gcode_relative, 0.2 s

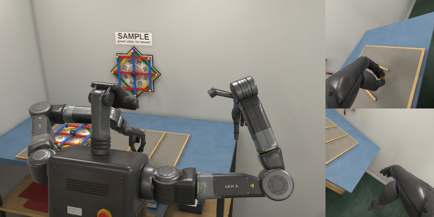R 365 -413 277, 0 0 -100, 100 0 0, 96, tips 15 -12 123, 21 106 124, 4 106 125, -13 107 122, -28 104 102. L 459 21 73, 0 0 -100, -79 61 0, 6, tips 15 -35 125, 24 -55 126, 6 -57 126, -10 -42 59, -21 -40 54. Base. Camera -799 -479 853, 88 26 -39, 28 -96 -3

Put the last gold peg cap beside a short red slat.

T2 G91 G1 X20.6 Y40.7 Z-0.3 A0.1 B0.0 C5.6 S0.0
